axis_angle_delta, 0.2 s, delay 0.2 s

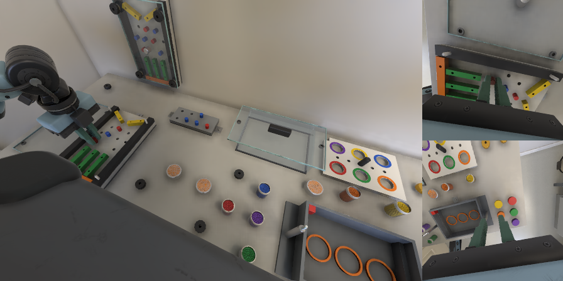R 373 -366 182, 0 0 -100, 0 -100 0, 26. L 348 458 38, 0 1 -100, 100 2 0, 11. Base. Camera 210 30 429, 55 24 -80, 40 -91 0

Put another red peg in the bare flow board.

right position: 0.0 0.0 0.0
left position: 0.0 0.0 -0.6; gripper: 0.7
base: 0.0 0.0 0.0
